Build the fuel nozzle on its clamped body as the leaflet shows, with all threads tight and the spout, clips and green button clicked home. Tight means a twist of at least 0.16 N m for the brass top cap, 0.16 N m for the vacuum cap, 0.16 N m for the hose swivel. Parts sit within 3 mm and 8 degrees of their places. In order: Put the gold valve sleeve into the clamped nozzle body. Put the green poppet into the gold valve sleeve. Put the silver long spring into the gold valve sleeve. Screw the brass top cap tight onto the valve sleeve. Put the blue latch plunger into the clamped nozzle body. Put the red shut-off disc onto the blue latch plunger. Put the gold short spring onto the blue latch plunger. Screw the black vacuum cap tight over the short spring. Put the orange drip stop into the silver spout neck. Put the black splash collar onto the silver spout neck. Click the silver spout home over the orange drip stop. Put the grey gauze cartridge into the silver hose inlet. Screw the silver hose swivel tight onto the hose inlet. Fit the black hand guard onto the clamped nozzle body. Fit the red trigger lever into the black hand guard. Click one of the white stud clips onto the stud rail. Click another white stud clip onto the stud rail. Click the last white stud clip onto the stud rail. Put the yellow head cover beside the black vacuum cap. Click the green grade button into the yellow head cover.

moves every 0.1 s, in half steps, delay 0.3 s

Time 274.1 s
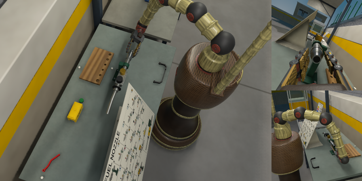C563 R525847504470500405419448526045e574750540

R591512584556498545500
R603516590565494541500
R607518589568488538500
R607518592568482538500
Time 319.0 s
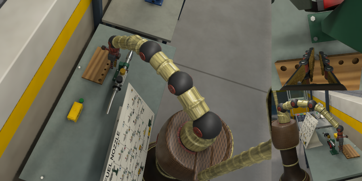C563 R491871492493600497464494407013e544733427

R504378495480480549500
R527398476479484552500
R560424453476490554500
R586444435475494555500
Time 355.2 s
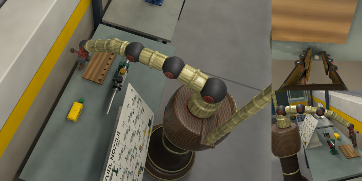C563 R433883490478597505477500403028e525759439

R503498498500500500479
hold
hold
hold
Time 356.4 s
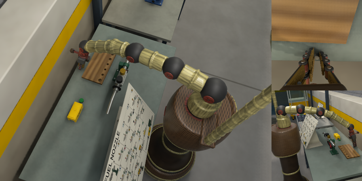C563 R432883490478597506476500403014e525760439

R503490498
R503484498
R503470498
R505458496
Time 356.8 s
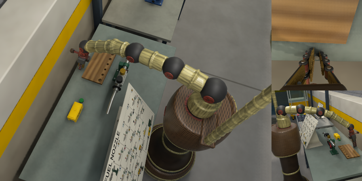C563 R432883490478597505476500403014e525760439

R504452495
R504460495
R504474495
hold
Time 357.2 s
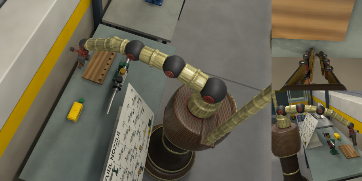C563 R432877490478597506476500403014e525752440

R503494498
hold
hold
hold
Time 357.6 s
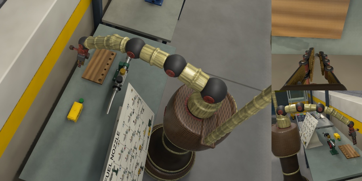C563 R433874490478597505476500403014e525750440

hold
B500504500
B501516500
B501533500
B502546499
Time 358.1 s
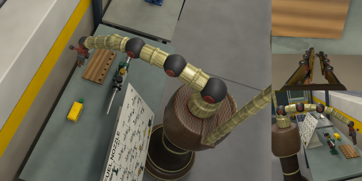C563 R433874490478597505476500403014e525750439

B502551500
B503546500
B502534500
hold
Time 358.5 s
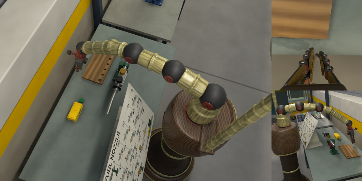C563 R428874474478597506476500403014e520749423

hold
hold
hold
hold
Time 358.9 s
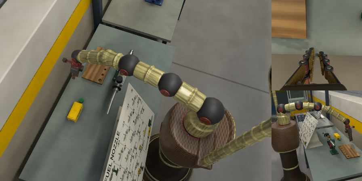C563 R425874466478597506476501403014e518750416

hold
hold
hold
hold
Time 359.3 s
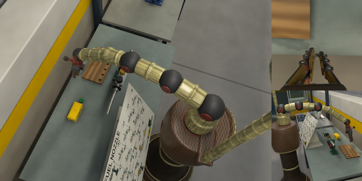C563 R426874466478597506476500403014e518750416

hold
hold
R514482495496498501500
R528466494488494501500
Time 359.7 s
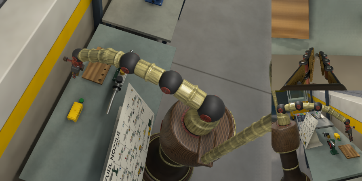C563 R426874467478597505476500403014e518750416

R550438496476486506500
R573418496465480507500
R589400497458478515500
R595396495455476520500
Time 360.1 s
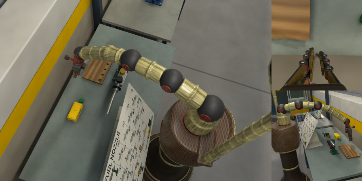C563 R430869466477597498480493402014e521742419

R598400495455480530500
R600408498457484536500
R611426505461492541500
R618444512466500544500
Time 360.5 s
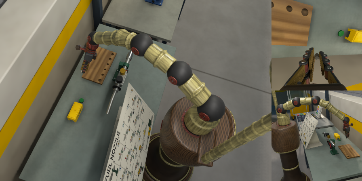C563 R448850466467589467497465407014e534725431

R626458516469508545500
R628462517472510545500
R629464519474516545500
R629466519478520547500
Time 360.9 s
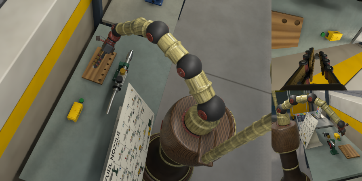C563 R468839469448569450510446416014e548719440

R630468521485530549500
R630466523491538550500
R630468521495544549500
R627474520498546550500
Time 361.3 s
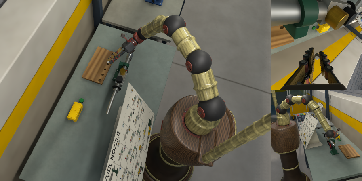C563 R496832474421537451518438424014e574719453

R614500513504548548500
R595532505513552543500
R572574492520556535500
R558604483525560529500
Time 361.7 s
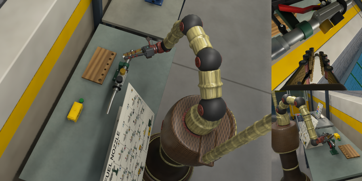C563 R518827478404510475514441421014e590721457

R547616479527562522500
R538608481526560518500
R520578487519546511500
R501550494512530506500
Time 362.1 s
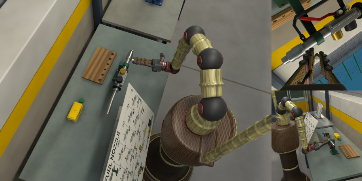C563 R533846477402486517491456411014e602751458

R488520501
R487506503
R492496503500502500500
hold
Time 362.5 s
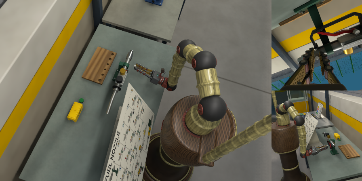C563 R534858476409478537473464411014e596768455

hold
hold
hold
hold
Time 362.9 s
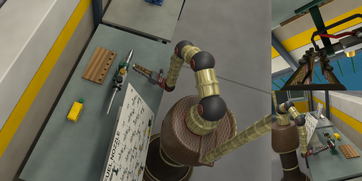C563 R533858477410479537472464411014e595768454

R500498497
R499498496
hold
R500496497
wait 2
R494494499494500502500
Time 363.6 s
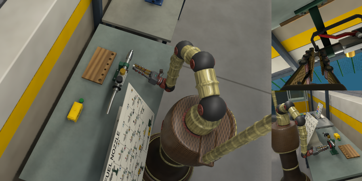C563 R533858476410478537472464411014e595768454

R487490503490500503500
R481488505486500505500
R482490504488500504500
R485494504491500502500
R487496503
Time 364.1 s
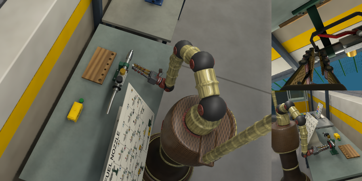C563 R530857477410479539473458413014e592767454

R487496503
R488496501
R493496501
hold
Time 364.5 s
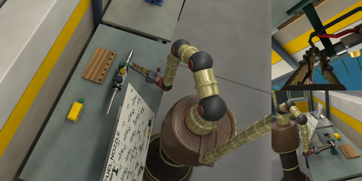C563 R527857478410480539473455415014e589766454

hold
hold
R496496498
R488496501
R482496504
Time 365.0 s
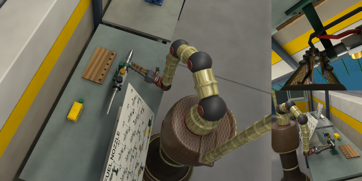C563 R526857479410480539473455415014e588766454

R481496505
R476494506
R473494508
R472494509
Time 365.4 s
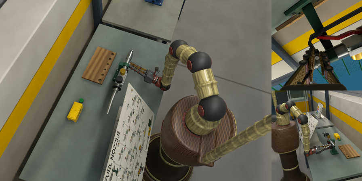C563 R525857479411480540472454415014e586766453

hold
hold
R482494506
R491494502
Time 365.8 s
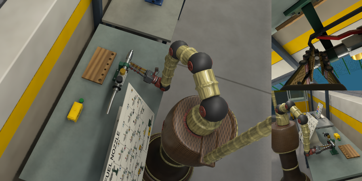C563 R525857479411479541472454416014e585767453

R499496498
R506496495
R506496495
hold
hold
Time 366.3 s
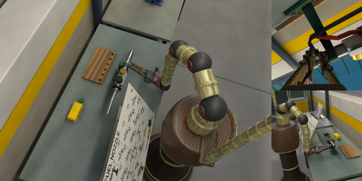C563 R525857479411480540473454415014e586766453

R508496494
hold
hold
hold
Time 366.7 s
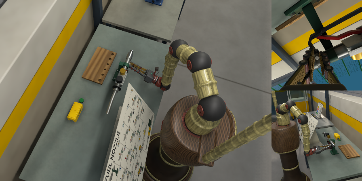C563 R525857479410480539473455415014e587766454

hold
R505496496
R502496496500500503510
R500496497500500503505
hold
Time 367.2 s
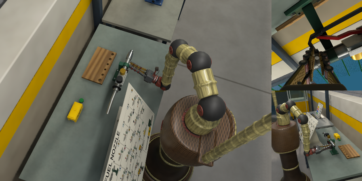C563 R525857479410481539473455415014e587766454

hold
hold
hold
R503498498
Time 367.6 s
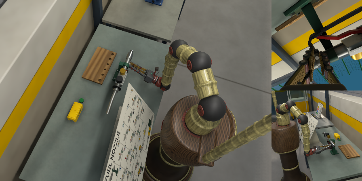C563 R525857479410480539473454415015e587766454

R511498494
R520498490502500499500
R531494484506498495500
R536484482514494489540
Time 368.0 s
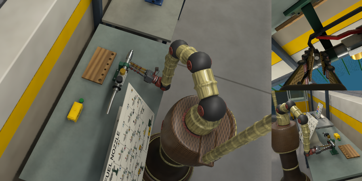C563 R525857479410480539473454415019e587766454

R532460485531484478540
R517432492547476469540
R506410498561468465540
R500402497569462464540
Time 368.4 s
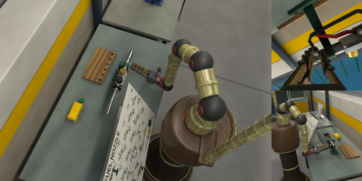C563 R531856476408482536473461412019e595762455

R499400498571458468540
R498400497572456472534
R495402494574452478500
R487408490575450482500
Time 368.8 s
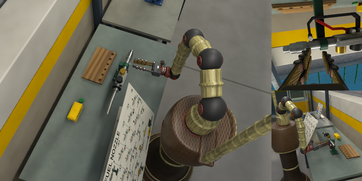C563 R532839476401494509490506401041e603735456

R462428474576452484500
R433450456576454484500
R405472440577454485500
R390484431577454485500
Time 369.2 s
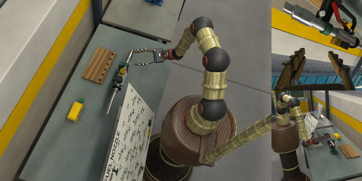C563 R530821475403511479524553418070e601713451

R387490426574452488500
R388488428573448489500
R389488429569442492500
R389488429566438494500
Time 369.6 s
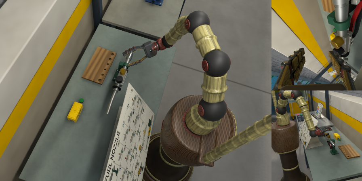C563 R511817463415537462549581468070e584698439

R389490429559434495500
R388490428555430495500
R388490428549426498500
R391490428544424498500
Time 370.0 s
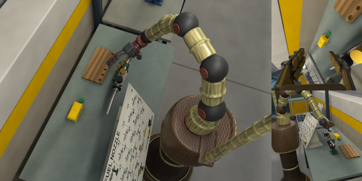C563 R489816448435561454553579530070e566690425

R394494428541420501500
R398502430540420502500
R413528431541420506500
R427556432543422512500
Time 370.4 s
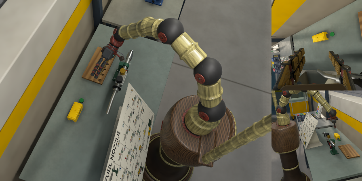C563 R466815434462578450524561576070e548691414

R443584433547420514500
R451596434548420516500
R457604435547418512500
R457606438545418508500
